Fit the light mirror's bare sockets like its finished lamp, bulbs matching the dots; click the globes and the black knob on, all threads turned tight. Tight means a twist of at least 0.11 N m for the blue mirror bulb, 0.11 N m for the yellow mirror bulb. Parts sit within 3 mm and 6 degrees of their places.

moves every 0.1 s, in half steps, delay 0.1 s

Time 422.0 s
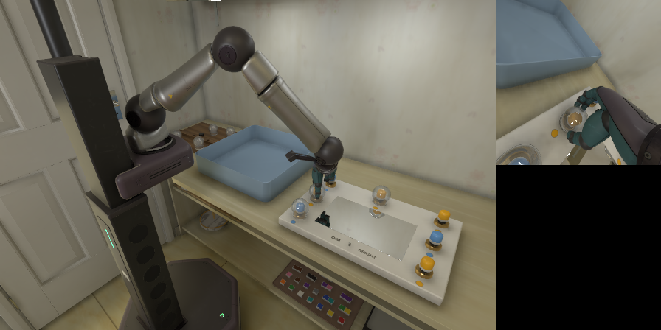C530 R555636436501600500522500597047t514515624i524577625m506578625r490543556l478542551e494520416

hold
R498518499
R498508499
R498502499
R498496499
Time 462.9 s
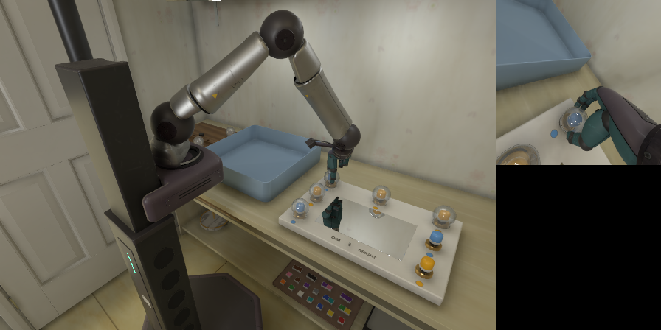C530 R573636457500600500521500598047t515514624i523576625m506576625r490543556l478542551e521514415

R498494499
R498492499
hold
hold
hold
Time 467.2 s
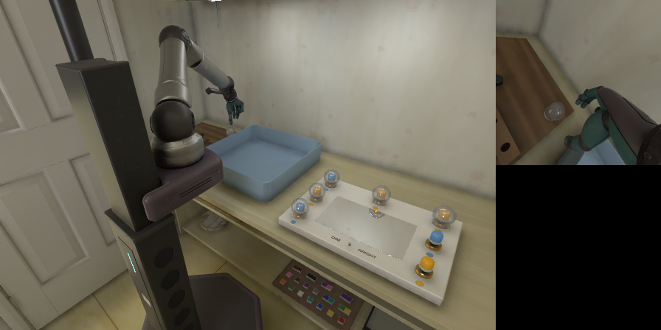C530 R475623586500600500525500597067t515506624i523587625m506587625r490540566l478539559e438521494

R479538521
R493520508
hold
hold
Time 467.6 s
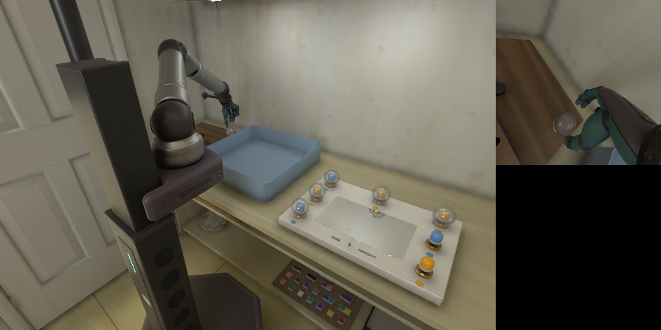C530 R470629593500600500525500597067t515506624i523587625m506587625r490540566l478539559e435530497

hold
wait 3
R501498494
R503498495
hold
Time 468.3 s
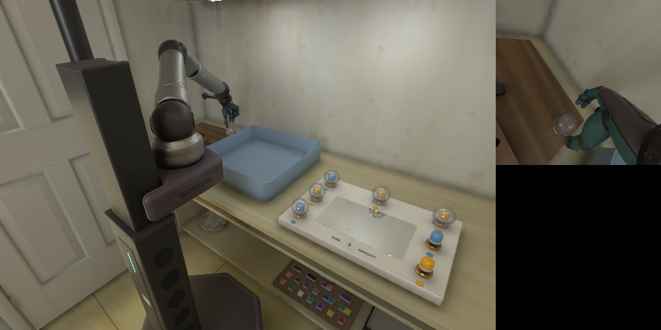C530 R470630593500600500525500597067t515506624i523587625m506587625r490540566l478539559e435530497

hold
hold
R499526497
R501554498
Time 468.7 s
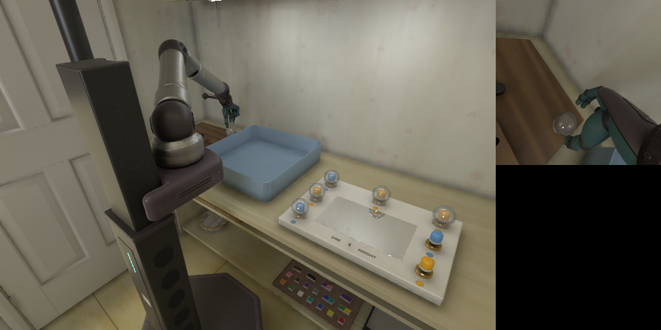C530 R470630592500600500525500597067t515506624i523587625m506587625r490540566l478539559e436530498

R501568498498502499500
R501560498e500544516
R499538497e495530509
Re499518506
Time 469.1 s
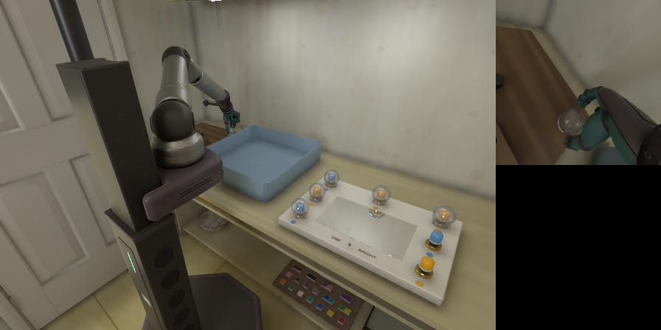C530 R470640593500600499525501597067t515506624i523587625m506587625r490540566l478539559e437535500

hold
hold
hold
Rt500506500i501495500m500495500
R499498497
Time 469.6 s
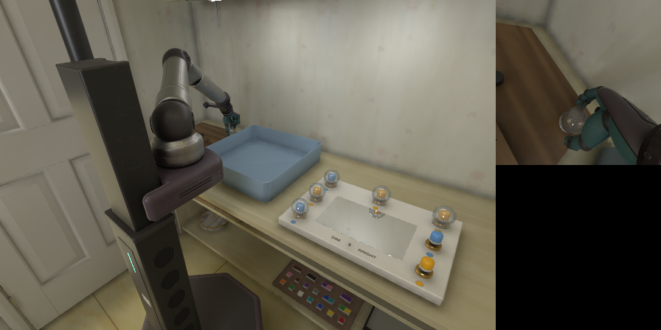C530 R470641592500600500525500597066t515506624i523587625m506587625r490540566l478539559e437537500

Rt500505500i500495500m500495500
Rt500504500i500495500m500495500
Rt500504500i500495500m500495500
Rt500504500i500495500m500495500
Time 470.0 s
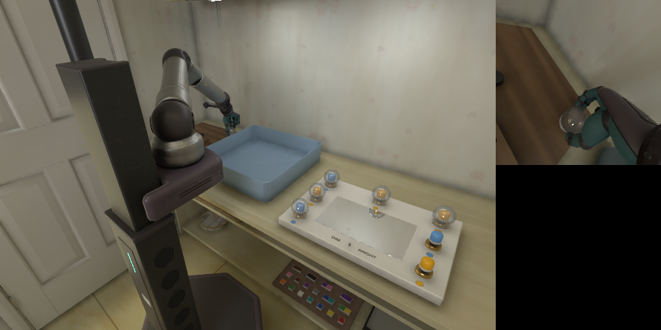C530 R470641593500600500525500597053t515512624i524580625m506580626r490540566l478539559e437537500

Rt500501500i500499500m500499500
Rt501513499i499495500m500495499r500500499l501500499
Rt502525496i499489498m500489497r500500497l501500497
Rt502532492i498485497m500485495
Ri499484497r500500497l501500497
Rt502532492i498482497m500483495r500500497
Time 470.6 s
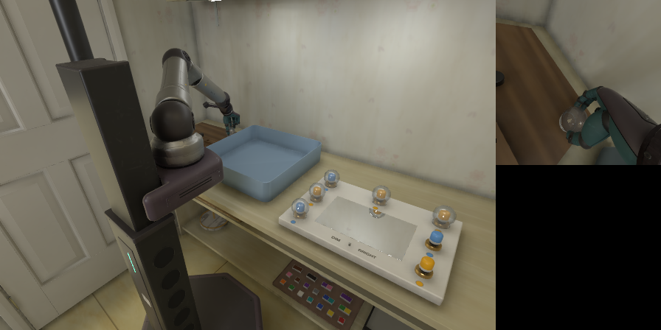C530 R470641592500600500525500597048t515515624i524578625m506578625r490540563l479539557e437537500

R499494497l500500498
R499480497t503532492r500500497l500500498
R501460494
R507428488502502501500r500501497l500501498
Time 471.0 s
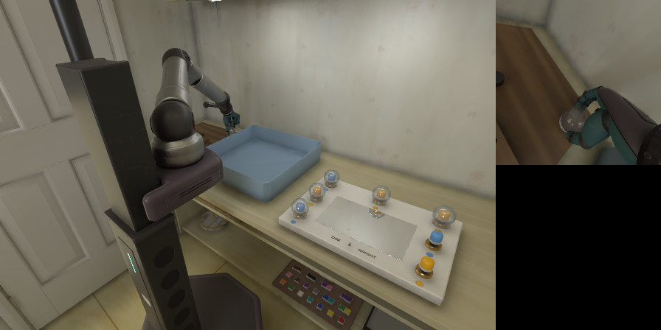C530 R470641592500600499525501597047t515515624i524578626m506578625r490540560l479539554e436536500

R514400475502504501500e482434470
R528386454500506500500
R540390428500508500500r499501499l500501499
R556408403500508500500
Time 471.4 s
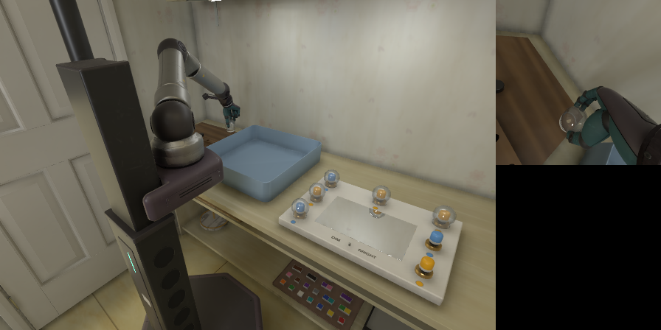C530 R473625588500600500527500596047t515515624i524578626m506578625r490541557l479540552e435522494

R564432384500508500500
R570456374500508500500m499484496r500501499l500501499
R572474369498508499500
R574486365498508499500e590422433
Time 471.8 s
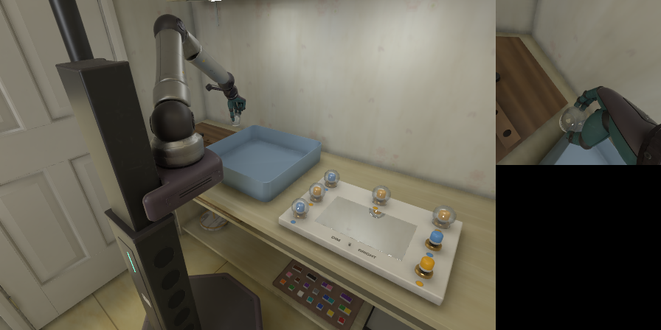C530 R483615571500600501532499595047t515515624i524578626m506577625r490542556l478542551e444505483

R574494365498508499500e607430426
R571498372499508502500e619440422
R567500379499508502500e627452415
R563498386e634464407
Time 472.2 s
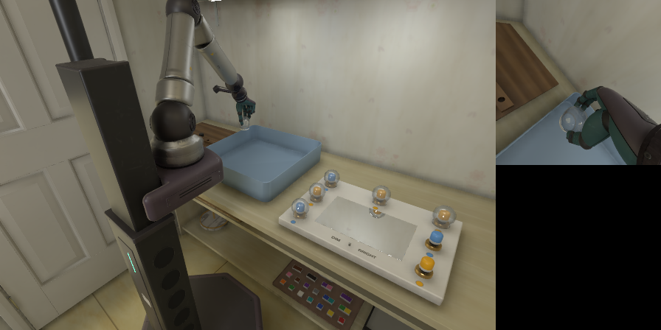C530 R495614550500600500537500593047t515515624i523578626m506577625r490542556l478542551e463495470

R559498389500506500500e629474400
R561496390500506500500e619480397
R565496383500508500500e607488390
R569496376500508500500e594492383
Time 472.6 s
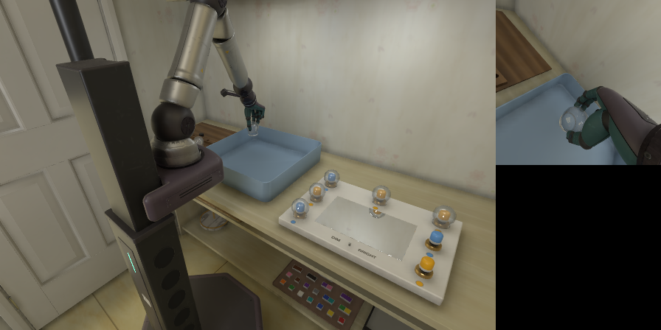C530 R503614535500600500540500592047t515515624i523578626m506577625r490542556l478542551e478491458

R574496370500508500500e582496376
R576498366500508500500e567498375
R577498364500508500500e553500374
R575500363500508500500e541502376
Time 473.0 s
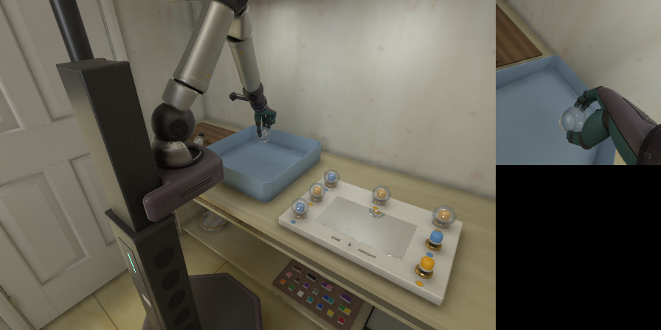C530 R516614513500600500544500590047t515515624i523578626m506577625r490542556l478542551e495490434

R575500363500510500500
R575500363500510500500
R575500363500510500500
R575498363500508500500
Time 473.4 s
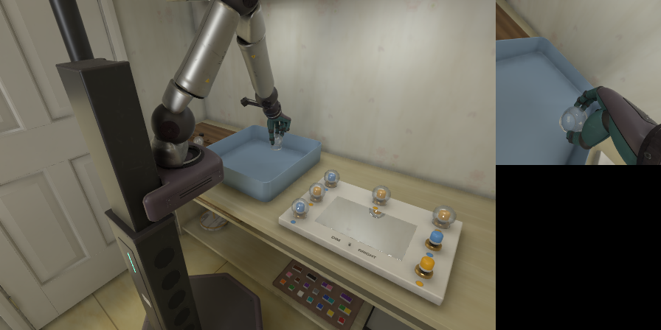C530 R526614494500600500548500588047t515515624i523578626m506577625r490542556l478542551e498491419

R575498363500508500500
R575500363500510500500
R574500365500510500500
R574500365500510500500
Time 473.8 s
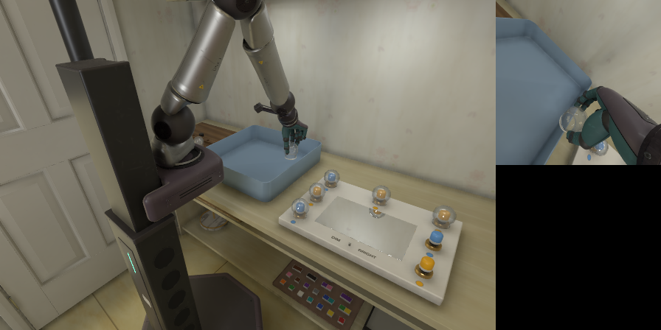C530 R540614470500600500552500585047t515515624i523578626m506577625r490542556l478542551e498493398

R574498365500508500500
R574498365500508500500
R574498365498508499500e485516444
R574500365498510499500e489516453
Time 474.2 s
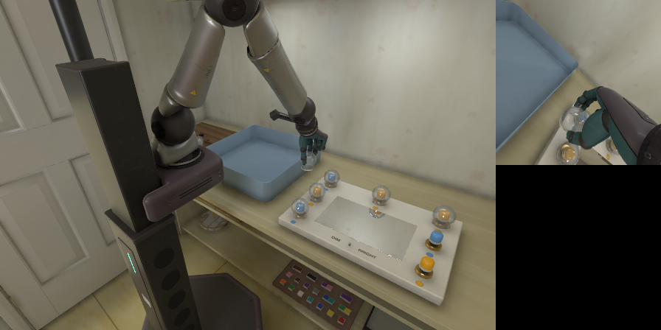C530 R552614449500600500556500583047t515515624i523578626m506577625r490542556l478542551e495496386

R573500367498510499500e495516463
R573500367500508500500e500520463
R573500367500508500500
R574498365500508500500
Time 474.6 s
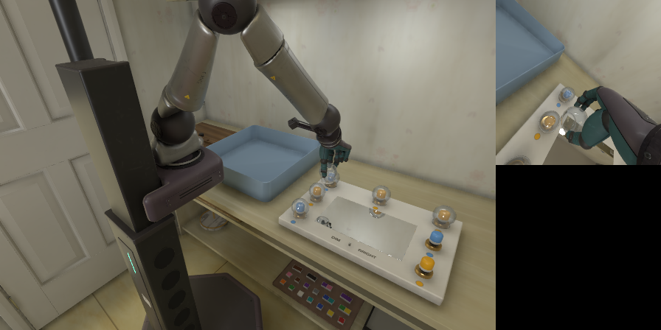C530 R564614427500600500560500580047t515515624i523578626m506577625r490542556l478542551e494499379

R573498367500508500500
R573498367498510499500
R573500367498510499500
R572500366498510499500
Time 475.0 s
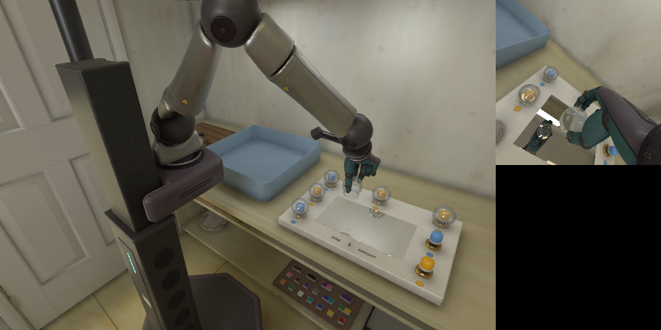C530 R577614406500600500564500577047t515515624i523578626m506577625r490542556l478542551e497504374

R573500367500508500500
R573500367500508500500
R573502367500508500500
R572504369498508499500
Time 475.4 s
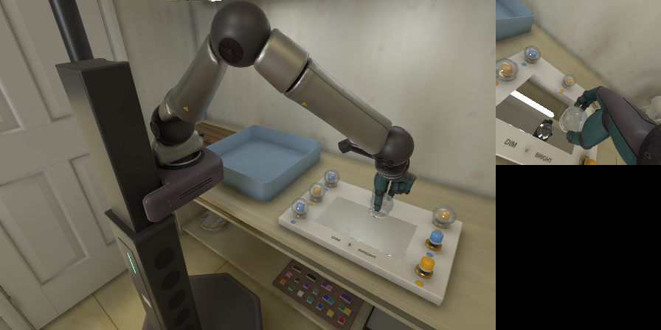C530 R589614384500600500568500574047t515515624i523578626m506577625r490542556l478542551e502514368

R571512372498508499500
R567520379498508499500
R550532404498508499500
R533538436
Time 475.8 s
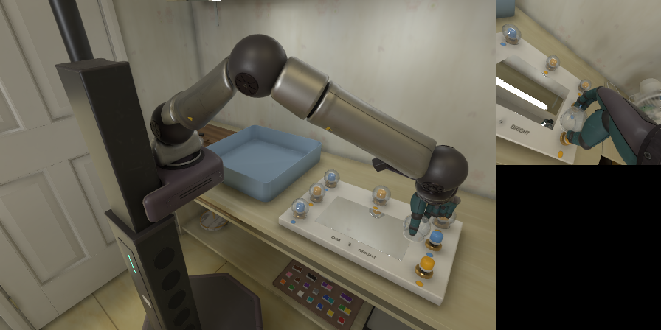C530 R600616364500600500571500571047t515515624i523578626m506577625r490542556l478542551e508527364

R517530466
R508518486
hold
hold
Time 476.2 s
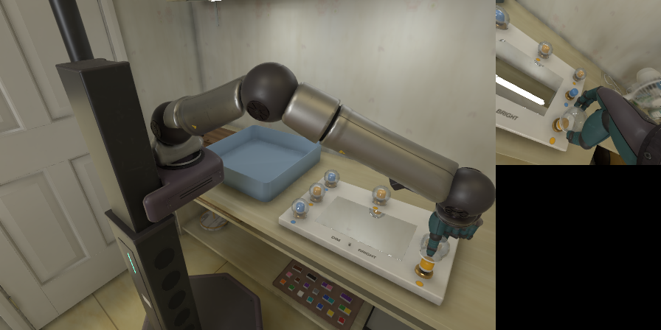C530 R603621358500600500572500569047t515515624i523578626m506577625r490542556l478542551e510532363

hold
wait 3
R495498504
hold
hold
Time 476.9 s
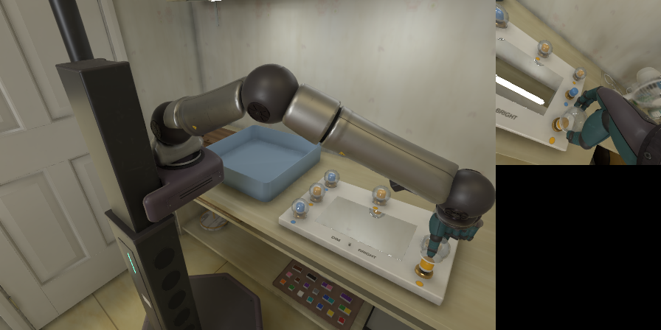C530 R603621358500600500572500569047t515515624i523578626m506577625r490542556l478542551e511533363

hold
hold
R498512504502500501500
R498528504
R498550504
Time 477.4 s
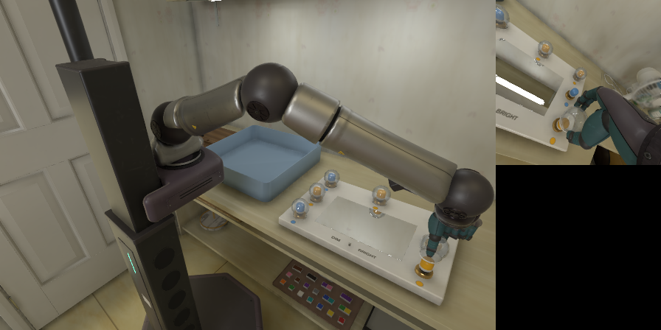C530 R603621358500600500572500569047t515515624i523578626m506577625r490542556l478542551e510532363

R499560502t502532492
R497550501
hold
hold
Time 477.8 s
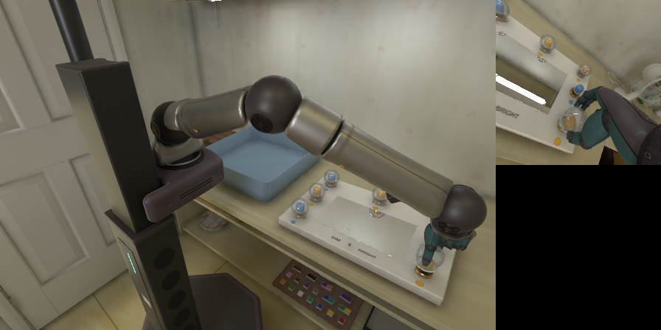C530 R603630359499600500572500569047t515515624i523578626m506577625r490542556l478542551e512538362

hold
hold
hold
R500504500
R500508500
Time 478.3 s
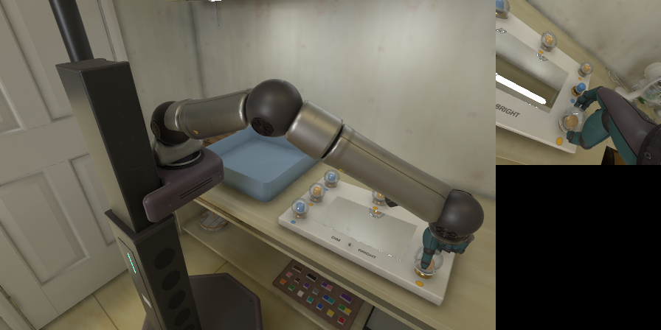C530 R603632359500600500572500569047t514515624i523577626m506577625r490542556l478542551e512539362

R500512500
R499514502
R497510501
hold
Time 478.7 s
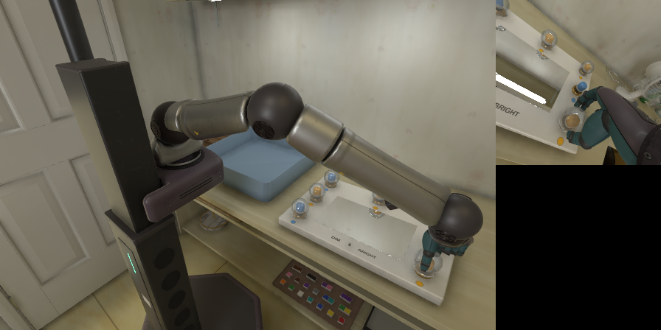C530 R603634359500600500572500569047t514515624i523577626m506577625r490542556l478542551e513540362

hold
hold
R498504499t503537489i498480496m500482495r500501500
R498510499t503542486i498478495m500480494
R498516499
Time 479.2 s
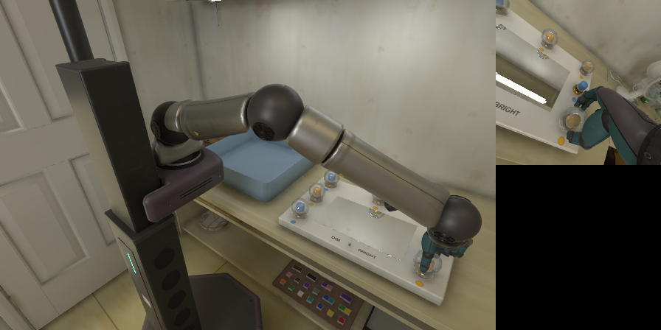C530 R603634359500600500572500569047t514515624i523577626m506577625r490543556l478542551e513541362

R499520502t504542486m500479494
R499524502i498477494
R499530502
R497532501
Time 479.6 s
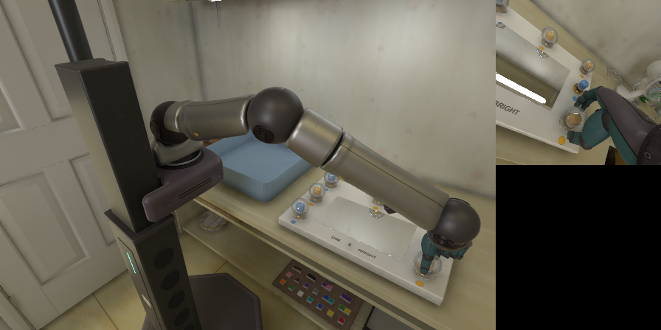C530 R603636358500600500572500569047t514515624i524577625m506577625r490543556l478542551e513542362

R496530503t505543486i498479495m500479493
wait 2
R496518503
R496508503
R496502503
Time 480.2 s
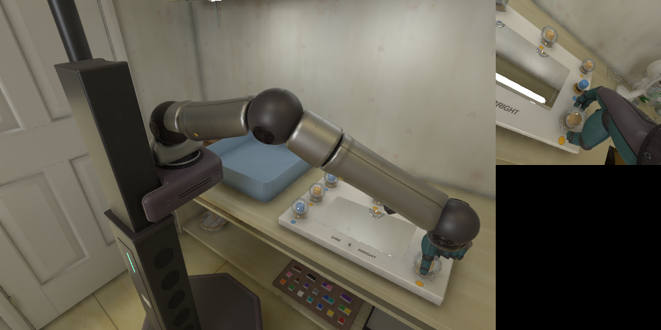C530 R604636358500600500572500569047t514514624i525576625m507576625r490543556l478542551e513543362

R496496503
R496494503
R496492503
hold
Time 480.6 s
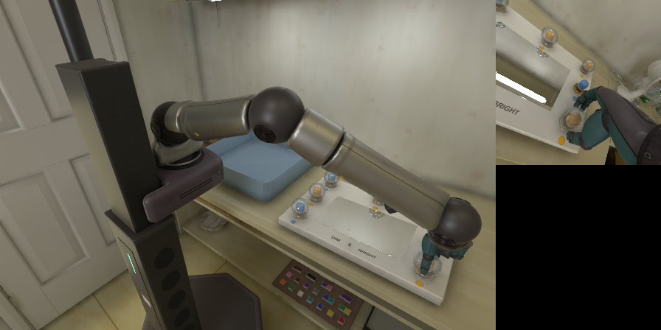C530 R604636358499600500572500569047t514514624i525576625m507576625r490543556l478542551e513542362

hold
hold
Rt502523496i498489498m499489497
R497492501501498498500t501500500i500499500m500499500
Rt500498500i500502500m500502500
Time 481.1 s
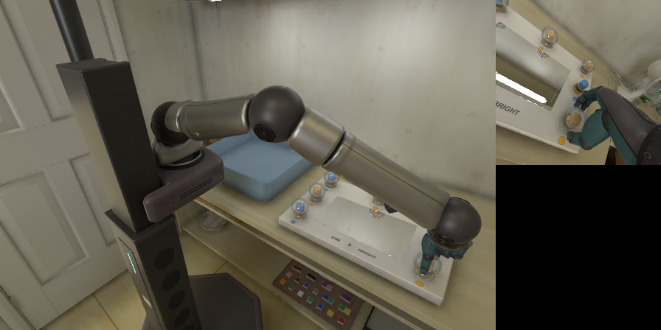C530 R603635358499600500572500569048t514514624i524577625m506577626r490543556l478542551e513541362

R497488501t500496500i501504500m501504500
R497470501t501491500i500510500m500510500r500499502l500499501
R496450503m500510500r500500504l500500503
R490434510t501496500i499505500m500505500r500499504l500499503
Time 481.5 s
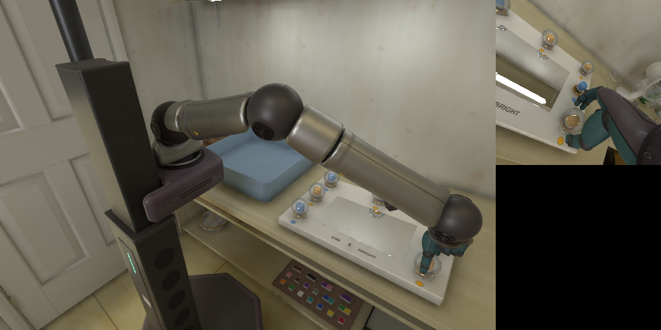C530 R603631359500600500572500570066t514505624i525586625m507587626r490543558l478541552e512539362

R478430524r500499503l501498506
R455438553500496500500t500502500r500497504
R431454579500494500500r500498504l500500503
R414470599500490500500l500500502
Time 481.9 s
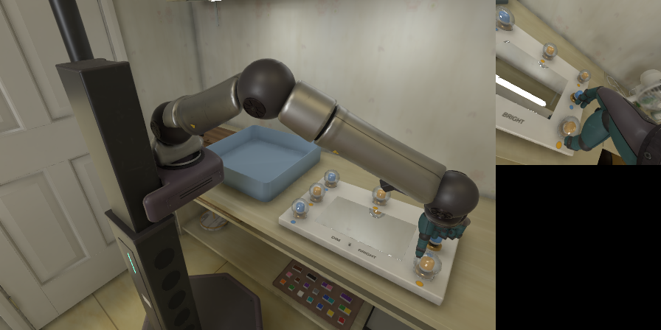C530 R599622363500600500571500571067t515505624i524587625m507587626r490540563l478539558e509530363

R405482610500490500500r500500502
R400490614500490500500r500500502
R399494616500488500500
R399498616499488502500
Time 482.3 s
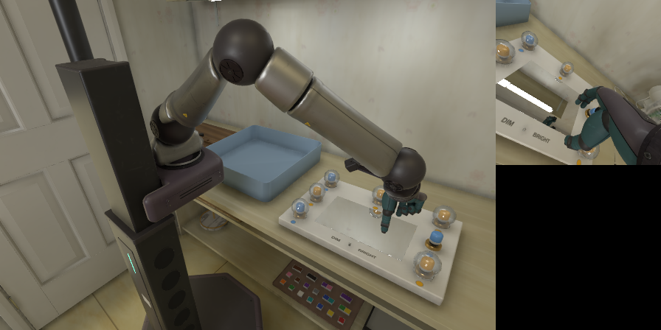C530 R585620380501600500567499574066t515506624i524587625m507587626r490540566l478539559e500516365

R399498618499488502500
R399498618500488500500
R399498616502490501500
R399500616502490501500
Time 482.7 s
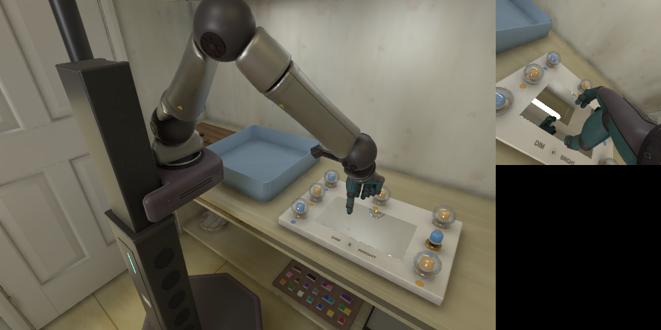C530 R567619401500600500562500579066t515506624i524587625m507587626r490540566l478539559e492505368

R399500616500488500500
R399500616500488500500
R399498616500488500500
R399498616500488500500
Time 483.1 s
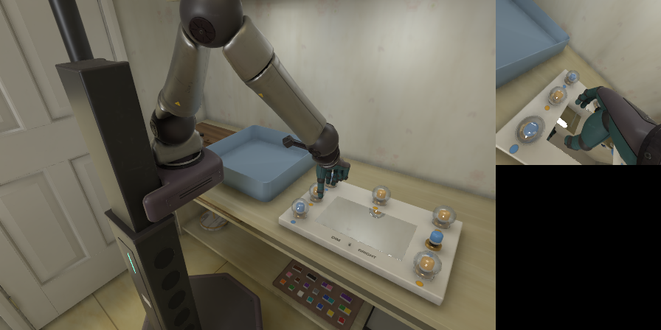C530 R554619418501600500557500582066t515506624i524587625m507587626r490540566l478539559e488501370

R399500616502490501500
R399500616502490501500
R400500614500488500500
R400498614500488500500
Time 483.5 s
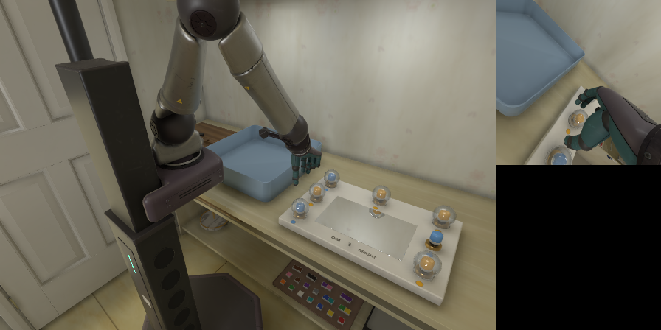C530 R536619438500600500552500586066t515506624i524587625m507587626r490540566l478539559e488498374

R400498614500488500500
R400500614500490500500
R400500614500490500500e552508547
R400500614500490500500e561512554
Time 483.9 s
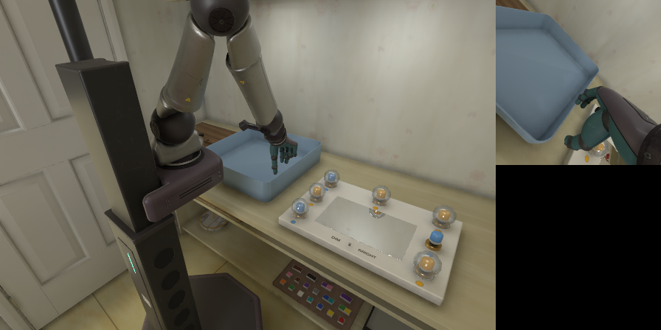C530 R523619455500600500547500588066t515506624i524587625m507587626r490540566l478539559e492498378

R399500613502488501500e568516567
R399500613502488501500e573518584
R399498613502488501500e571522599
R400498614500488500500e569522616
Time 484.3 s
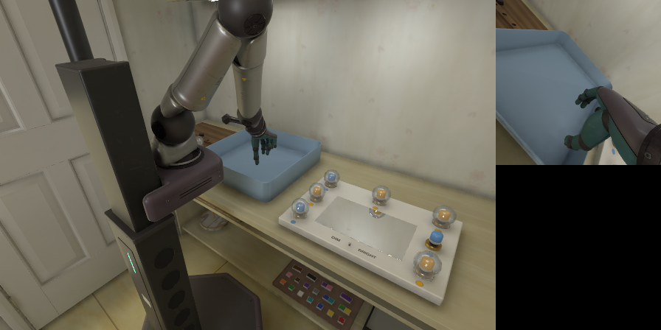C530 R507619473500600500542500591066t515506624i524587625m507587626r490540566l478539559e502500389

R399498613500488500500e560524631
R399500613500490500500e550524642
R399500613500490500500e537526648
R400498614500490500500e523526652
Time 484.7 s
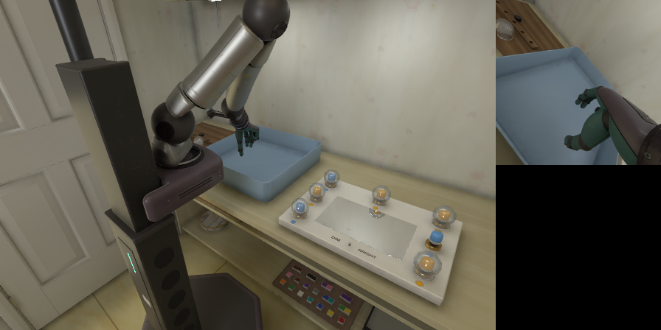C530 R490619494500600500535500593066t515506624i524587625m507587626r490540566l478539559e514504414

R399498613500488500500e510526652
R399498613500488500500e496526648
R399500613502488501500e484528644
R399498613502488501500e474530639
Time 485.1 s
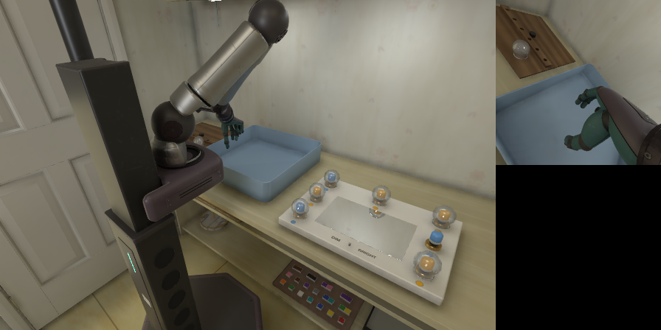C530 R474619513500600500529500596066t515506624i524587625m507587626r490540566l478539559e514508438

R399498613502490501500e466532632
R399498613500490500500e461536625
R400498611500490500500e453538618
R401498612500488500500e448540611
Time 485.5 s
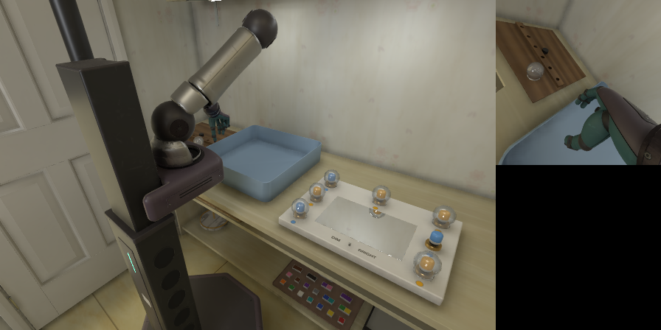C530 R460619529500600500525500597066t515506624i524587625m507587626r490540566l478539559e510512454

R401500612502488501500e444542606
R401504612503488499500e441546602
R402510611503488499500e436552599
R405524605502490501500e433562596
